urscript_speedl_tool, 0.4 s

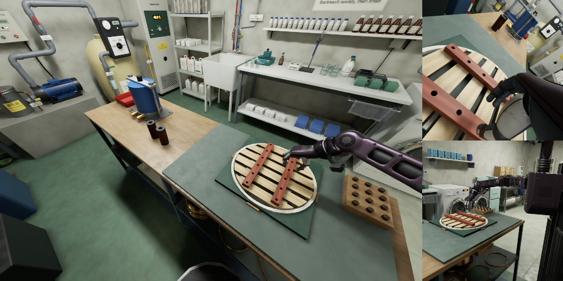R 325 459 345, 0 100 0, -79 0 62, 35, tips 12 15 104, 20 63 105, 5 63 106, -9 34 50, -18 34 45. Base. Head 6 43. Camera 582, 0 68 73, 100 0 0

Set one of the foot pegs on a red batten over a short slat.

speedl(in_tool([0.001, -0.002, -0.005, 0.00, 0.00, 0.00]), a=5)
rq_move(144)
set_thumb([0.000, 0.000, 0.000])
set_index([0.000, 0.000, 0.000])
set_middle([0.000, 0.000, 0.000])
set_ring([0.000, -0.002, 0.009])
set_little([0.002, -0.003, 0.008])
set_base([0.000, 0.000, 0.000])
set_head([0.00, 0.00])
